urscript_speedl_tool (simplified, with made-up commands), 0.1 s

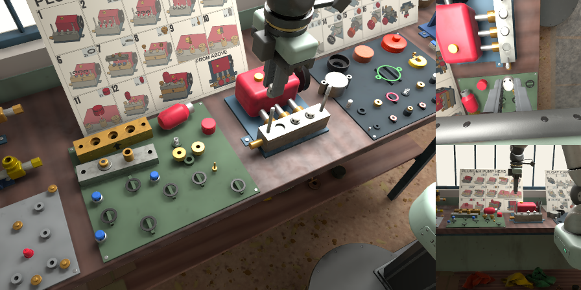R 104 435 455, 0 100 0, 45 0 -89, 16. Camera 621, 1 80 60, 100 -1 0

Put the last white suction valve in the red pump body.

speedl(in_tool([0.106, -0.005, 0.144, 0.00, 0.00, 0.00]), a=5)
rq_move(222)
